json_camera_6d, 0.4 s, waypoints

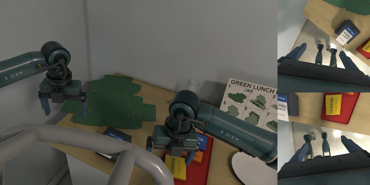R 86 199 564, -10 80 59, 100 9 5, 110. L -243 67 632, -9 80 59, 100 8 5, 110. Base. Camera 719, 9 -80 -59
{"right": {"position": [0.086, 0.199, 0.564], "rotation": [0.013, -0.595, 0.804, 0.995, 0.087, 0.047], "gripper": 0.110}, "left": {"position": [-0.243, 0.067, 0.632], "rotation": [0.012, -0.594, 0.804, 0.995, 0.083, 0.046], "gripper": 0.110}, "base": [0.000, 0.000, 0.000]}

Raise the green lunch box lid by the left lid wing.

{"right": {"position": [0.086, 0.199, 0.564], "rotation": [0.013, -0.594, 0.804, 0.995, 0.086, 0.047], "gripper": 0.110}, "left": {"position": [-0.243, 0.066, 0.633], "rotation": [0.012, -0.594, 0.805, 0.996, 0.083, 0.046], "gripper": 0.110}, "base": [0.050, 0.062, -0.179]}
